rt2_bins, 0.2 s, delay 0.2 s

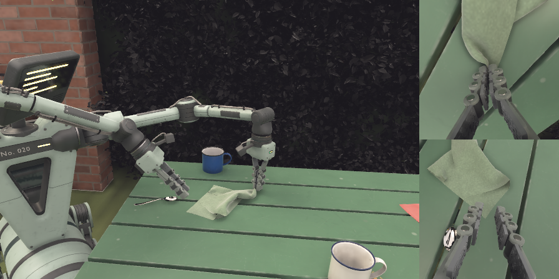R 441 337 80, 39 51 -77, 78 -62 -1, 22. L 499 608 27, 0 0 -100, -100 -5 0, 2. Camera 1118 -103 553, -73 58 -36, 62 78 1

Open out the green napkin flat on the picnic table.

0 132 134 113 128 128 128 207 128 128 128 128 128 128 255
